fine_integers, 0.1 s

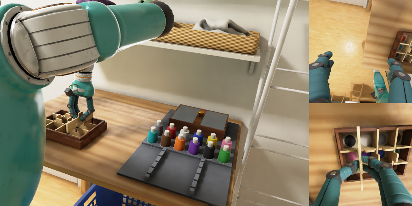R 425 -33 76, -3 8 -100, 9 99 8, 0, tips 0 -9 145, 12 7 146, -12 7 146. L 441 327 209, 0 0 -100, 0 -100 0, 126, tips 0 75 145, 12 -74 147, -12 -74 147. Base. Camera -318 -494 498, 90 22 -38, 27 -96 8
42457,-3265,7603,-1367,-31016,-1288,0,0,-867,14487,1152,710,14644,-1152,732,14617,44147,32701,20922,-31377,-17,-26,12610,0,7514,14544,1151,-7405,14655,-1152,-7406,14654,0,0,0

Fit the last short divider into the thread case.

42486,-3311,7256,-1370,-31026,-1297,0,0,1431,13188,1151,-1220,13615,-1152,-1104,13676,44146,32702,20957,-31379,-19,-30,12610,0,7514,14544,1152,-7405,14655,-1151,-7406,14655,0,4,0
